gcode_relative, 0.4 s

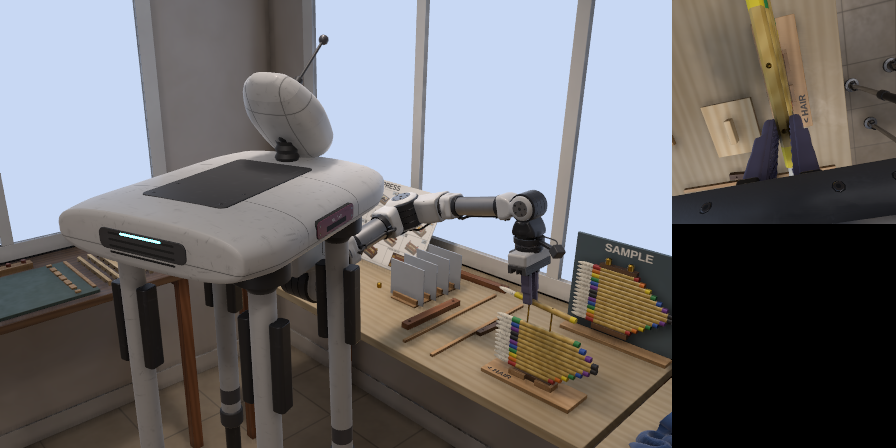R 473 -475 1005, -4 -12 -99, -95 32 0, 13. Base. Camera -920 -713 1665, 83 45 -33, 48 -88 -1

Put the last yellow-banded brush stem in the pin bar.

G91 G1 X-0.1 Y0.1 Z-31.2 A0.0 B0.0 C0.0 S0.3
